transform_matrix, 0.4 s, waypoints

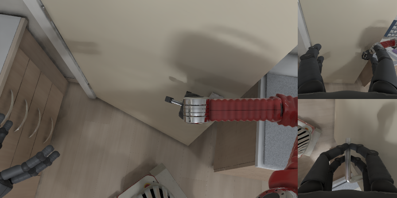R 355 -361 997, 23 -25 -94, 55 -77 33, 0, tips 20 -3 146, 18 11 147, -18 9 147, -18 -8 146. L 461 84 1331, 38 -91 -16, -90 -40 15, 126, tips 18 74 147, 18 -74 147, -18 -74 147, -18 74 147. Camera 222 -80 1915, 25 -18 -95, -58 -81 1
right matrix: 0.807 0.546 0.226 0.355 0.590 -0.769 -0.246 -0.361 0.039 0.332 -0.943 0.997; gripper: 0.000; thumb: 0.020 -0.003 0.146; index: 0.018 0.011 0.147; middle: -0.018 0.009 0.147; ring: -0.018 -0.008 0.146
left matrix: 0.204 -0.903 0.377 0.461 -0.091 -0.401 -0.911 0.084 0.975 0.151 -0.164 1.331; gripper: 0.126; thumb: 0.018 0.074 0.147; index: 0.018 -0.074 0.147; middle: -0.018 -0.074 0.147; ring: -0.018 0.074 0.147

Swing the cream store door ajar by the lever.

right matrix: 0.765 0.431 0.479 0.358 0.547 -0.827 -0.129 -0.354 0.340 0.361 -0.868 1.022; thumb: 0.019 0.023 0.128; index: 0.018 -0.028 0.121; middle: -0.018 -0.026 0.122; ring: -0.018 0.027 0.122
left matrix: 0.204 -0.903 0.378 0.461 -0.091 -0.402 -0.911 0.084 0.975 0.151 -0.164 1.330
